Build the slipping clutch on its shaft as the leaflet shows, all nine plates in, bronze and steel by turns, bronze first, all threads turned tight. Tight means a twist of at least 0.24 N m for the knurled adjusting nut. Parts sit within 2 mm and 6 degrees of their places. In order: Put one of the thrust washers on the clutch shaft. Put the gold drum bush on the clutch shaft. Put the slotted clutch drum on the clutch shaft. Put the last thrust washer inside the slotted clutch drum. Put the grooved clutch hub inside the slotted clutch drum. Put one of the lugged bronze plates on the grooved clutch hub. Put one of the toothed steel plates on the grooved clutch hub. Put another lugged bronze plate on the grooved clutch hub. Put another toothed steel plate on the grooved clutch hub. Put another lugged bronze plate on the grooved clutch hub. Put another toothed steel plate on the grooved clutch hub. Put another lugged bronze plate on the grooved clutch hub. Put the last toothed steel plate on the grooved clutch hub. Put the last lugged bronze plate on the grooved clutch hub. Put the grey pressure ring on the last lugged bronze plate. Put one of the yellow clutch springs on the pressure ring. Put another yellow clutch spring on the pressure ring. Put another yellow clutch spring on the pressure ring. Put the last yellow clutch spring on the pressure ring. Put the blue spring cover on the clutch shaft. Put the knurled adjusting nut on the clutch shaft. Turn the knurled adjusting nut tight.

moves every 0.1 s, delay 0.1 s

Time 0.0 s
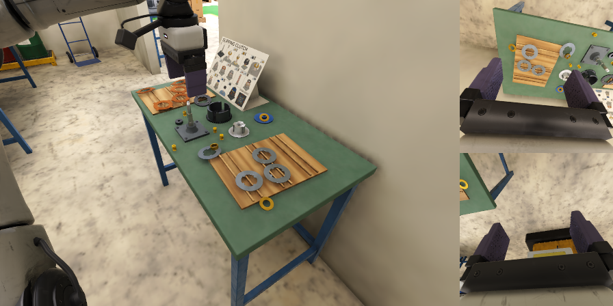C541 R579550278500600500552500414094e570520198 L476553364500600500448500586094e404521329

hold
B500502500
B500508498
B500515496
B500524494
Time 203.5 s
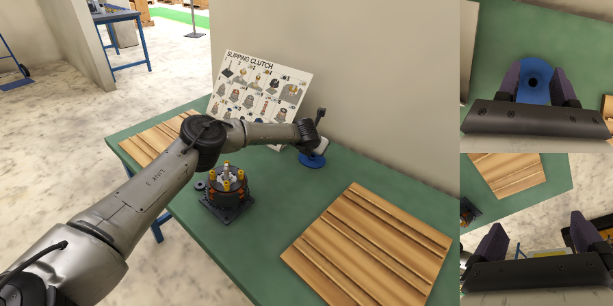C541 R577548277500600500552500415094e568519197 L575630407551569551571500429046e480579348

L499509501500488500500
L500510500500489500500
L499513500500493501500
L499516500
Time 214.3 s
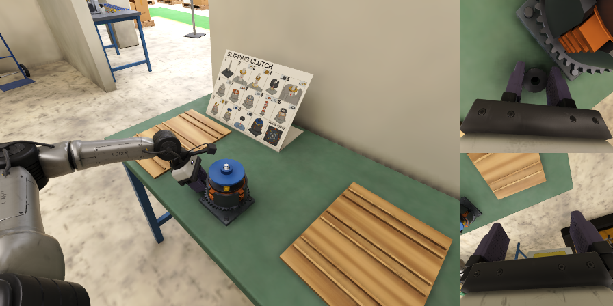C541 R577548277500600500552500415094e568519197 L475640370550587495490500400034e381587334

L498486502500498500500
L492487510500494500500
L487493518500490500500
L485500520500489500500
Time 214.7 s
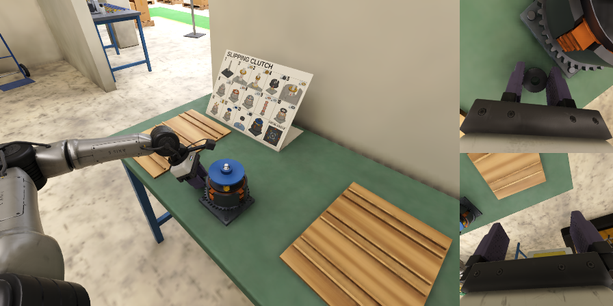C541 R577548277500600500552500415094e568519197 L473636372550587497494500400034e380587333

L487503518500490500500
L492503511500494500500
Le500505499
hold
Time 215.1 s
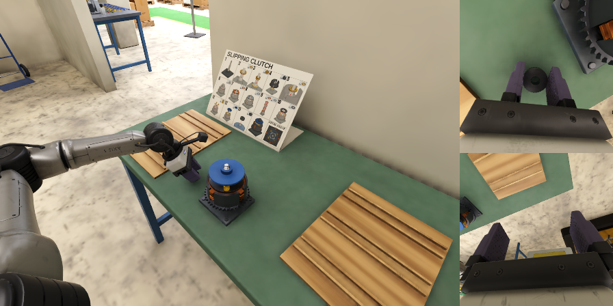C541 R577548277500600500552500415094e568519197 L468637379550587504508500400034e378588331

hold
L500504500
L500508500
L500509500
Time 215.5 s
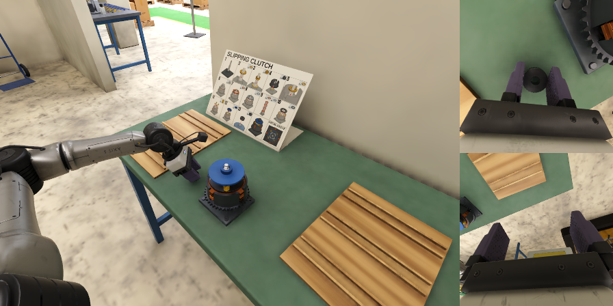C541 R577548277500600500552500415094e568519197 L468637379550587504508500400034e378588331

L500507500500499500511
hold
hold
hold
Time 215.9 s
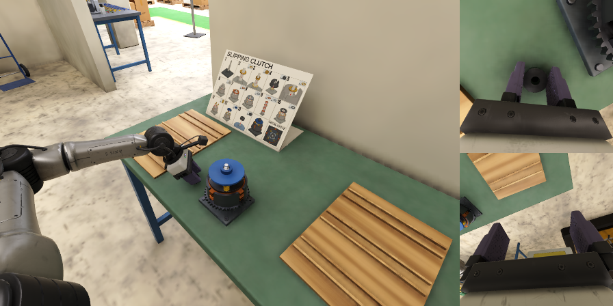C541 R577548277500600500552500415094e568519197 L468640379550587504508500400034e378588331

hold
hold
L500499500
L500493500500500501500
L500487500500500502500
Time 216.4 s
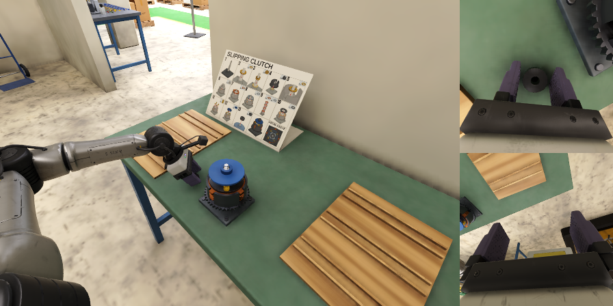C541 R577548277500600500552500415094e568519197 L468640378550587504508500400045e378588331

L499489500499498508500
L498495500499495514500
L498499500498494517500
L497499500498494518500
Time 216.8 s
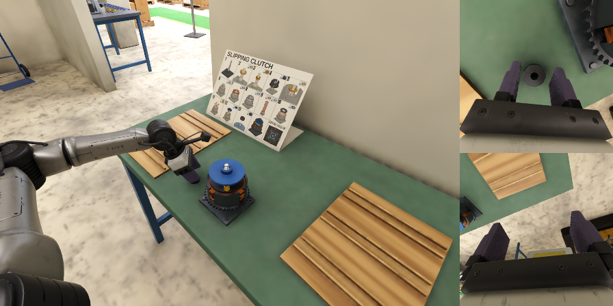C541 R581548277500600500552500415094e572519198 L472636379540591505512500401045e385585334

L497498500497494518500
L497498500497494518504
L497498500496494517500
L497498500496495516500
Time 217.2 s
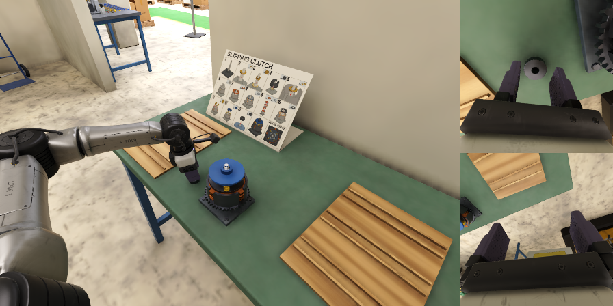C541 R577548277500600500552500415094e568519197 L466636378515599503520500402045e388581339

L498499499498497511500
hold
hold
hold
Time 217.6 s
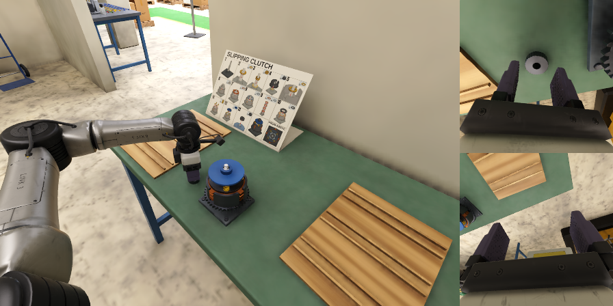C541 R577548277500600500552500415094e568519197 L466635378500600501525501403049e393579343

hold
hold
L500503500499495500500
L500507500499490500500
